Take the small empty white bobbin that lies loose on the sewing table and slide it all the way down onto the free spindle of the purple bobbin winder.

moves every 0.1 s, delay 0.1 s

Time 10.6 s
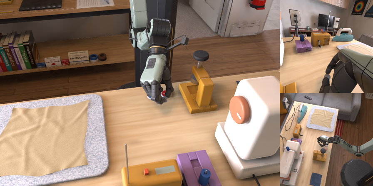C542 R519658409533589469441494419006t522538628i524571630m508554578r486550569e499660525

R510486454
R513490452
R515494452499499500500
R516497452
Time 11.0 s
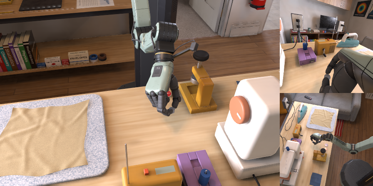C542 R524652389533589470442494419006t522538628i524571630m508554578r486550569e502650507

R517500453
R517502454
R516505457
R514506461498499500500
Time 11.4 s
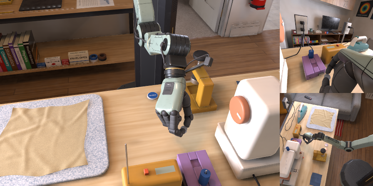C542 R531653368533589470443494418006t522538628i524571630m508554578r486550569e507638492

R512506464
R509507467
R507508472
R504507479499501500500
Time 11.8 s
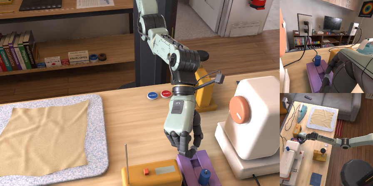C542 R535656352533589470444493417006t522538628i524571630m508554578r486550569e510624481

R501505486
R500504492
R500503496
hold
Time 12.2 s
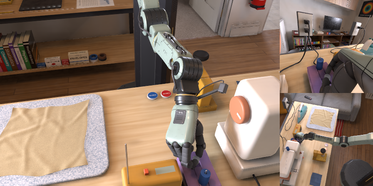C542 R536658347533589469444493418006t522538628i524571630m508554578r486550569e511615475

hold
hold
R501502502
R501503502
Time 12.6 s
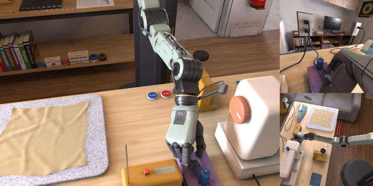C542 R536658347533589469443492418006t522538628i524571630m508554578r486550569e511615475

R501505501
R501505500
R500505501
R500504500
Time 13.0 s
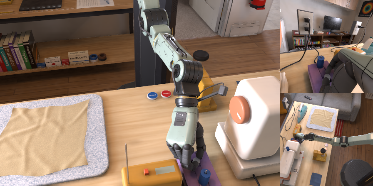C542 R537660347533589469443492418006t522538628i524571630m508554578r486550569e511616476

R500503500
R500502500
hold
hold
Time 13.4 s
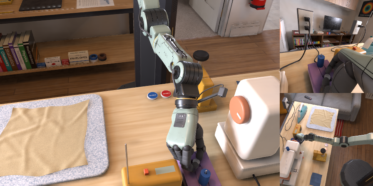C542 R537661347533589469443492418006t522538628i524571630m508554578r486550569e511616476

hold
Rt500502500i500498499
R500499500t499500500i500499500
Rt500499500i500501500
hold
Rt501498500i500502500
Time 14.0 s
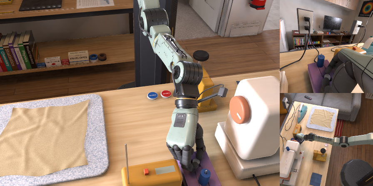C542 R537661347533589469443492418006t522538628i524571631m508554578r486550569e511616476

R499498500t500496500i499506500m500499505r500499504
R499495501t500495500i499507500m500499508r500499507
R500491503t500497501m500499509r500499507
R500483509m500500506r500500506
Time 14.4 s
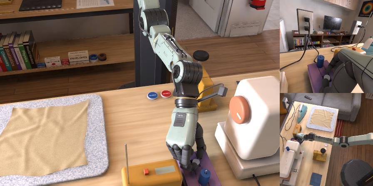C542 R536660347533589469443492418012t522534628i523577631m508552582r487549573e511616476

R499478516m500500504
R496478522r500500502
R493480527
R491480528
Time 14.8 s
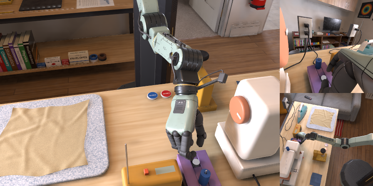C542 R536652353533589468443492418014t522533629i523580631m508552589r487549579e510623480

R488475521
R486471513
R487475505
R491483500
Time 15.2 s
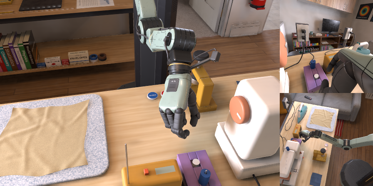C542 R531641363533589468443492418014t522533629i523580631m508552589r487548579e508630485

R495491498
hold
hold
hold
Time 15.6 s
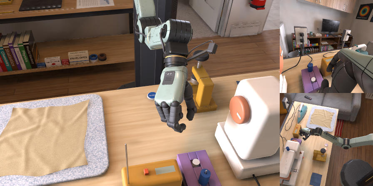C542 R528637363533589469443492418014t522533629i523580631m508552589r487548579e507628483

hold
hold
hold
hold
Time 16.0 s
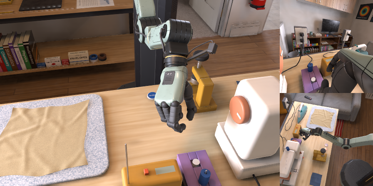C542 R528637363533589469443492418014t522533629i523580631m508552589r487548579e507628483

hold
hold
hold
hold
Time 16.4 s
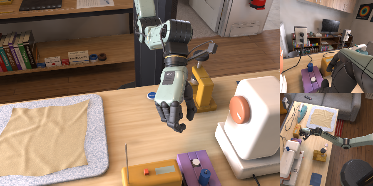C542 R528637363533589469443492418014t522533629i523580631m508552589r487548579e507628483

done
